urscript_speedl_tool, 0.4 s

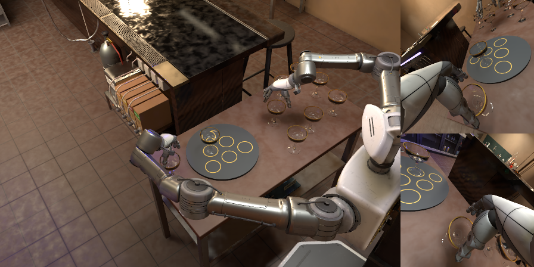R 307 1221 1330, 0 100 0, -86 0 51, 103, tips 9 -9 133, 25 109 136, 7 111 136, -12 112 131. L -189 1219 1018, 0 100 0, -35 0 -94, 104, tips 9 9 133, 25 -111 135, 6 -111 135, -11 -112 131. Base. Camera 1368, -4 73 68, 100 5 0

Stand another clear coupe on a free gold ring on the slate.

speedl(in_tool([-0.001, 0.003, 0.075, 0.00, 0.00, 0.00]), a=5) # right
rq_move(21) # right
set_thumb([0.003, 0.014, 0.000]) # right
set_index([0.000, -0.011, -0.001]) # right
set_middle([0.000, -0.012, -0.002]) # right
set_ring([0.000, -0.015, 0.000]) # right
speedl(in_tool([0.000, 0.000, 0.000, 0.00, 0.00, 0.00]), a=5) # left
rq_move(1) # left
set_thumb([0.000, 0.000, 0.000]) # left
set_index([0.000, 0.000, 0.000]) # left
set_middle([0.000, 0.000, 0.000]) # left
set_ring([0.000, 0.000, 0.000]) # left
set_base([0.000, 0.000, 0.000])
